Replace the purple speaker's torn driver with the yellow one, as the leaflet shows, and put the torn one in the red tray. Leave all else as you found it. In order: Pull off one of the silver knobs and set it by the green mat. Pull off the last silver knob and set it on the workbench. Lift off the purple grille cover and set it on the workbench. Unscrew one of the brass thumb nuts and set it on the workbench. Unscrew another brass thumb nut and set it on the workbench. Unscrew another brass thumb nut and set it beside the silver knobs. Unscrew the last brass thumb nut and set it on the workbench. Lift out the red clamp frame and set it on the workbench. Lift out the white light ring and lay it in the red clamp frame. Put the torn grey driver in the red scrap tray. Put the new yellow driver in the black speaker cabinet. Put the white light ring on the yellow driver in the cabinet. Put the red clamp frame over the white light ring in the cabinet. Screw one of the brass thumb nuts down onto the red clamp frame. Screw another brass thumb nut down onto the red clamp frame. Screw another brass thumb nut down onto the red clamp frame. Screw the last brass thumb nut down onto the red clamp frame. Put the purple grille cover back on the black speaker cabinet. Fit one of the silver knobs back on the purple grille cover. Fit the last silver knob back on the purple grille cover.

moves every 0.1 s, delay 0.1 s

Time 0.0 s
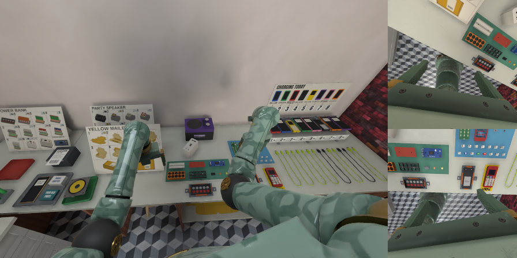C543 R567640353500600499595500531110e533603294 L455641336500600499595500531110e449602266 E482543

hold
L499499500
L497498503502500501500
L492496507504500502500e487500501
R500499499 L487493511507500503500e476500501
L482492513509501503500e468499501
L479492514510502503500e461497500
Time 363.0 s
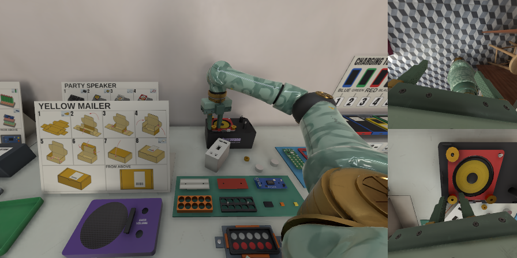C534 R524588380500600500593500537028e583545339 L395581168500600500520500598110e445509118 E456534

R500500500500446500500
R501500499501440499500
R501500499501438499500
R501500500500438500500
R500499500500443500500
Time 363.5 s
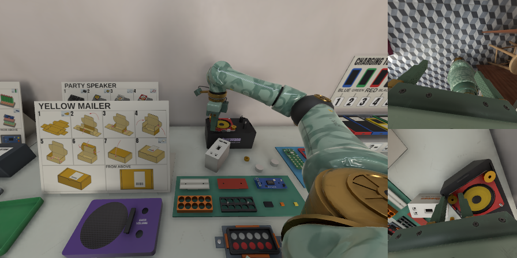C534 R524588380500600500514500599028e582548339 L395581168500600500520500598110e445509118 E456534

R500499500500464500500e500499500
R500500499500488499488
R500500500500511500500
R500500500500527500500
R500500500500543500500
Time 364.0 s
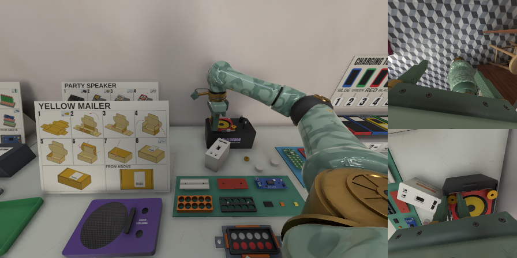C534 R524588380500600500500500600021e582547339 L395581168500600500520500598110e445509118 E456534

R500500500500554500500
R500500500500560501493
R500500500500561501500
R500500500500562500500
R500500500500557500500
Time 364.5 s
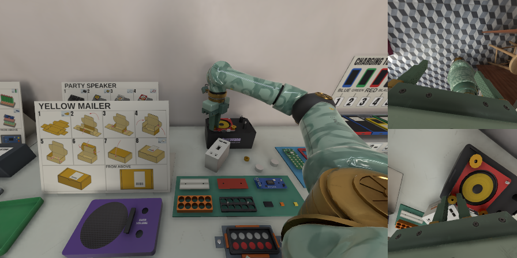C534 R524588380501600500587499549021e583545339 L395581168500600500520500598110e445509118 E456534

R500500500500536501504
R500500500500512501510
R500500500500490500507
R500499500500474500500
R500499499500457500500
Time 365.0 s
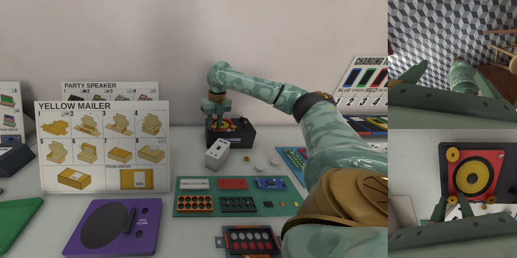C534 R524588380500600500593500536028e583545339 L395581168500600500520500598110e445509118 E456534

R501500499500445500500
R501500500500440500500
R500499500501438500500
R500499500501439499500
R500499500501443499500
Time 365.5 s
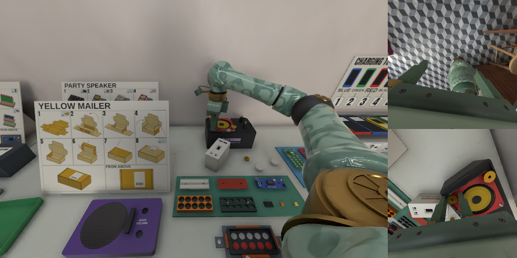C534 R524588380500600500514500599028e583547339 L395581168500600500520500598110e445509118 E456534

R500500500500463500500
R500500500500488500488
R501500500500511500500
R501499500500527500500
R500499500500543500500
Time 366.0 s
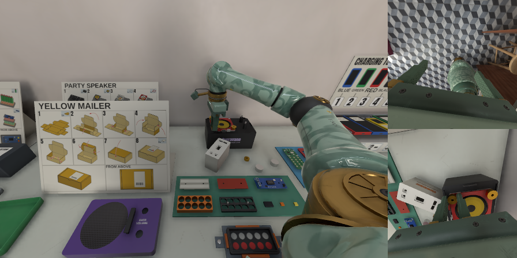C534 R524588380500600500500500600021e582548339 L395581168500600500520500598110e445509118 E456534

R500499500500555500493
R500499500500560500500
R500499500500561501504
R500499500500561501500
R500499500500557501500
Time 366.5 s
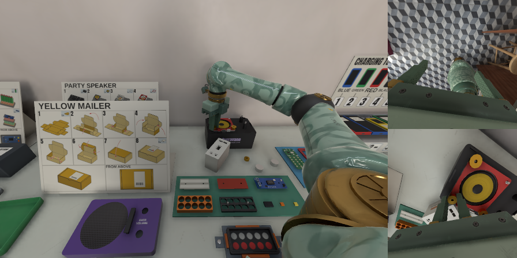C534 R524588380500600500587499549021e583546339 L395581168500600500520500598110e445509118 E456534

R500499500500536500500e502494499
R500499500500512500510
R500499500500490500507
R501500499500474500500
R501500499500457500500
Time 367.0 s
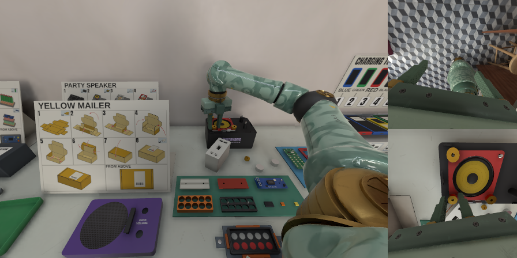C534 R524588379500600500593499536028e583544339 L395581168500600500520500598110e445508118 E456534

R500500500500445500500
R500500500500440500500
R500500500500439500500
R501499500501439499500
R500499500501443499500
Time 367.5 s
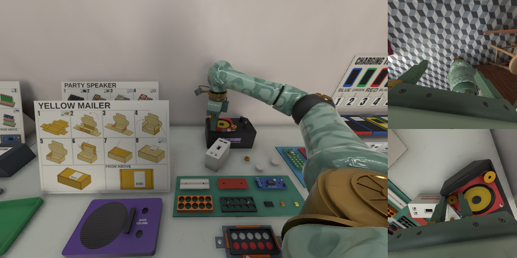C534 R524588380500600500514500599028e583547339 L395581168500600500520500598110e445508118 E456534

R500500499500463500500
R500500499500486500500
hold
hold
R500500500500513500488
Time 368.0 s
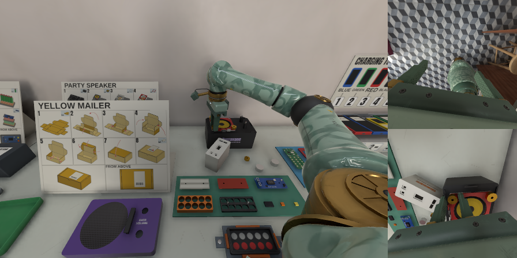C534 R524588379500600500481500598028e583547339 L395581168500600500520500598110e445508118 E456534

R501500500500528500500
R501500500500544500500
R501500500500555501500
R500500500500560501493
R500500500499561501504
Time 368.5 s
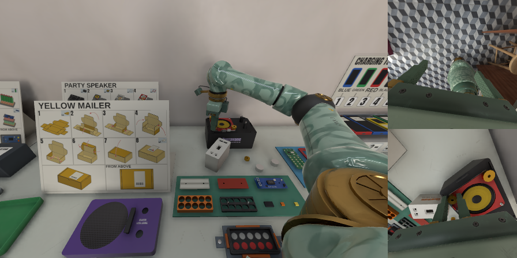C534 R524588380500600501558499581021e583546339 L395581168500600500520500598110e445509118 E456534

R500500500499561500500
R500500500499557500500
R500500500500536501500
R500500500500512501510
R501500500500490500507
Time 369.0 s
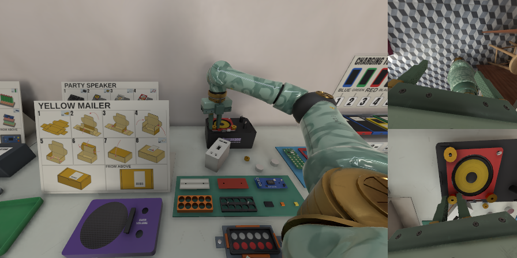C534 R524588380500600500598500519031e583545339 L395581168500600500520500598110e445508118 E456534

R500499500500474500500
R500499499500457500500
R500499499501445500500
R500500500501440500500e500500500
R501500500500439499500
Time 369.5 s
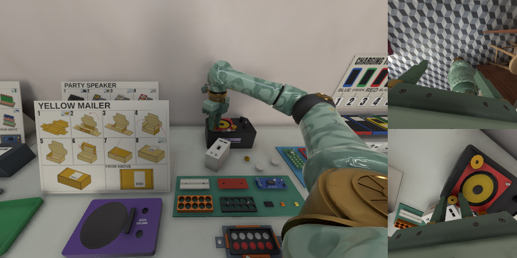C534 R524588379500600500555500583028e583546339 L395581168499600500520500598110e445509118 E456534

R501499500500439499500
R500499500500443500500
R500499500501463500500
R500500499501488500488
R500500499500511500500
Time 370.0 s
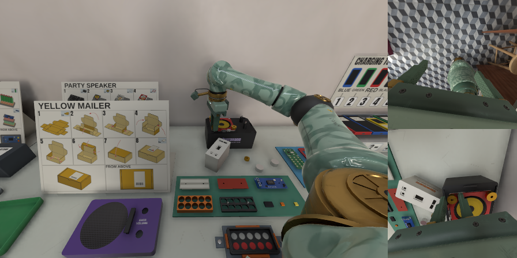C534 R524588380500600500482500598022e583547339 L395581168500600500520500598110e445509118 E456534

R501500500500527500500
R501500500500543500500
R500500500500554500500
R500500500499560501494
R500500500500562501500
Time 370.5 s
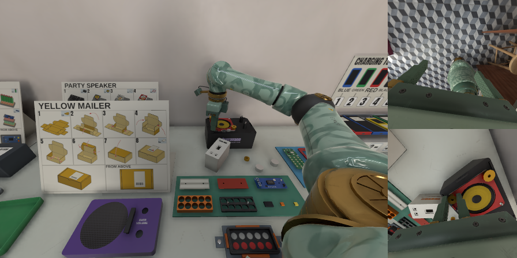C534 R524588380501600500557499582020e583546339 L395581168500600500520500598110e445509118 E456534

R500500500500561501500
R500500500500557501500
R500500500500537501500
R500500500500512501510
R500500500500489500508
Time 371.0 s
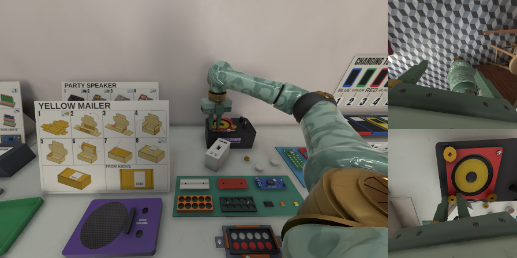C534 R524588379500600500598500519022e583545339 L395581168500600500520500598110e445509118 E456534

R500500500500473500500
R500499500500457500500
R501499500500446500500
R500499500500440500500
R500499500500439500500
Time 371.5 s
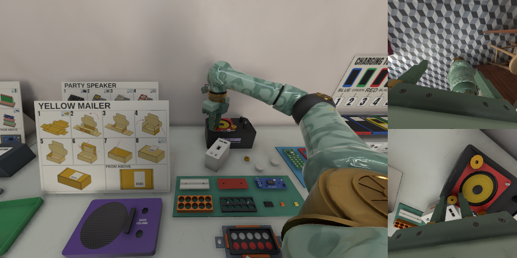C534 R524588380500600500556500583028e583546339 L395581168500600500520500598110e445509118 E456534

R500500500501439500500
R500500500501443499500
R501500499500464499500
R500499499500488500488
R500499500500510500500
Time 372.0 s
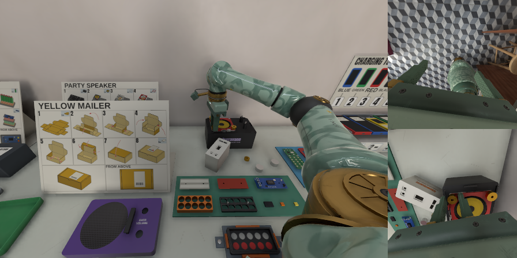C534 R524588379500600500483500598022e582548339 L395581168500600500520500598110e445509118 E456534

R500499500500526500500
R500499500500543500500
R500499500500556500500
R500499500500561501494
R500499500500561501500e501492500
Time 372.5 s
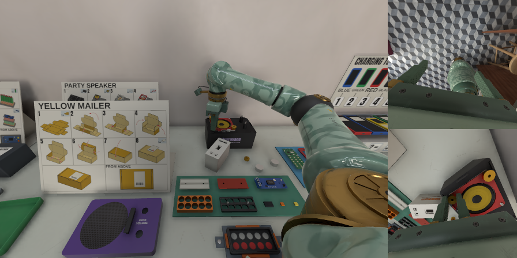C534 R524588379501600500558500582020e583547339 L395581168500600500520500598110e445509118 E456534

R500499500500561501500
R500499500500557501500
R500499500500537501500
hold
R500499500500502500500
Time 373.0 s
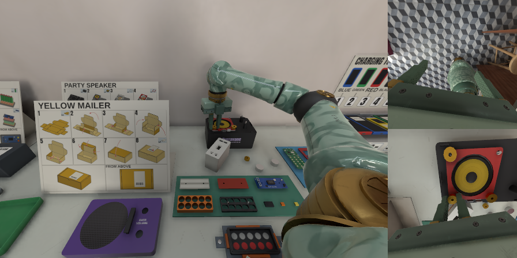C534 R524588379500600500598500519020e583544339 L395581168500600500520500598110e445508118 E456534

hold
hold
R500499500500487500510
R500499500500473500508
R500499500500457500500
R501500500500445500500
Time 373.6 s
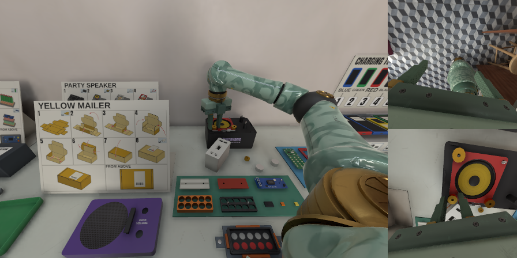C534 R524588379500600500586500552028e583545339 L395581168500600500520500598110e445508118 E456534

R501500500500440500500
R500500500501439500500
R500499500501438499500
R500499499501443499500
R500500499500463500500
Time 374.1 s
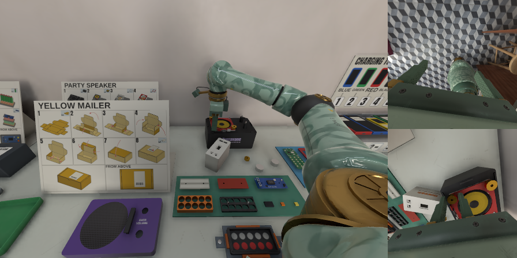C534 R524588379500600500494500600028e583547339 L395581168500600500520500598110e445508118 E456534

R501500500500486500500
hold
R500499500
hold
hold
R500500500500500500472
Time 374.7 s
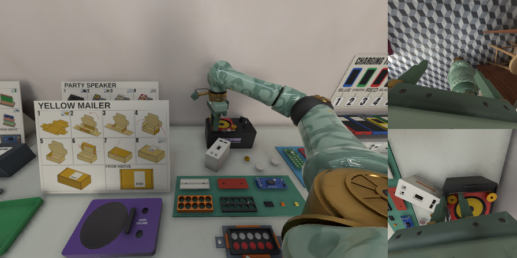C534 R524588380500600500482500598028e583547339 L395581168500600500520500598110e445508118 E456534

hold
hold
hold
R501500500500510500500
R501500500500527500500
R500500500500539500500
